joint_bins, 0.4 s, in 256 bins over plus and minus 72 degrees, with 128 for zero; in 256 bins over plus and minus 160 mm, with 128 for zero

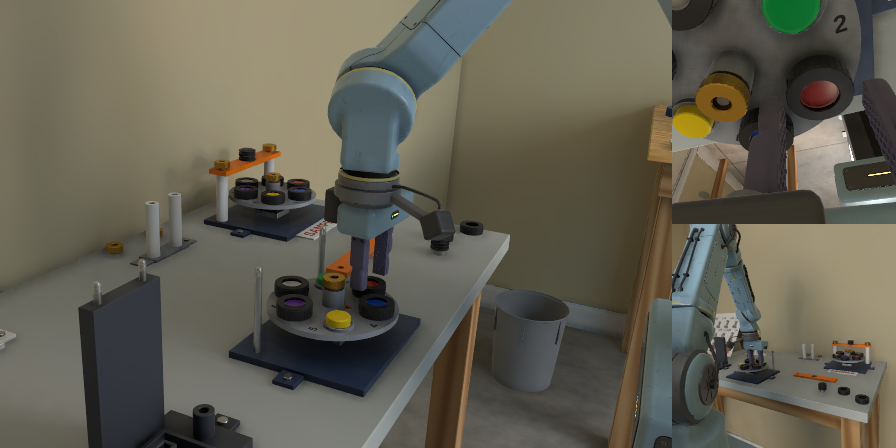R joints -30 31 -3 110 -10 45 19, 482 222 73, 0 0 -100, -8 -100 0, 42. Torso joints 506. Base. Camera 224 867 367, 39 -86 -32, -90 -43 5

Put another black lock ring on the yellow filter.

140 121 124 136 131 127 125 168 128 128 128 128
